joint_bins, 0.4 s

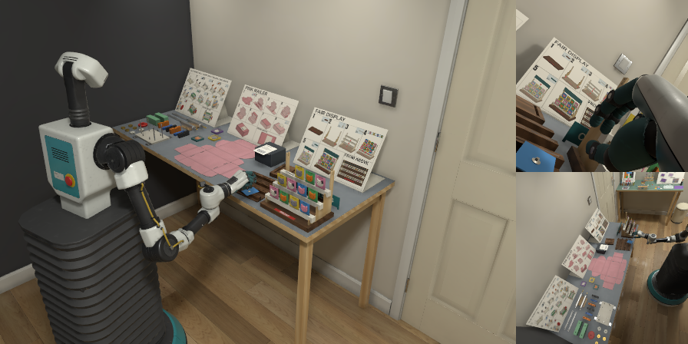R joints -5 23 102 -71 -24 93, 525 -353 896, 78 -27 -56, 53 -19 83, 14, tips 15 32 125, 24 61 125, 6 61 125, -10 40 66, -21 39 59. Torso joints 295. Base. Camera -826 -1214 1798, 75 46 -47, 52 -85 0

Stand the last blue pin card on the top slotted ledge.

121 121 106 1 107 246 37 128 128 128 128 128 128 128 128 128 128 128 128 128 128 128 128 128 128 128
